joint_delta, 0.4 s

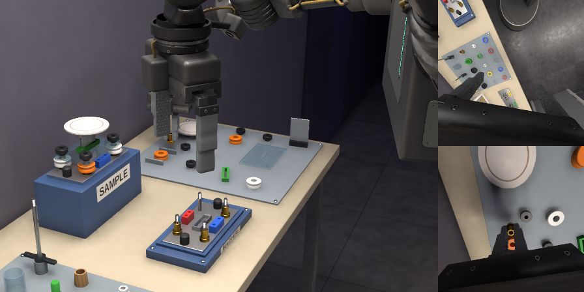R joints 79 29 -123 33 -59 25 19, 626 -480 44, 0 0 -100, -100 10 0, 13. L joints 147 47 -133 123 -73 32 -166, 420 360 399, 0 0 -100, -61 79 0, 110. Torso joints 897. Camera 267 1093 728, 13 -90 -41, -99 -15 1

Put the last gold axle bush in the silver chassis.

R533573618812443307664494 L500500499499500500498500
